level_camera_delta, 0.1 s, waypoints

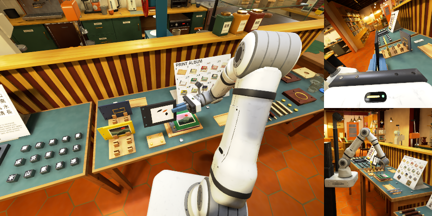R 58 476 404, -94 14 -31, -26 29 92, 6. Base. Head 9 49. Camera 667, 0 75 66, 100 0 0

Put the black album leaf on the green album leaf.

R571544545427504476494 B500500500 E496501
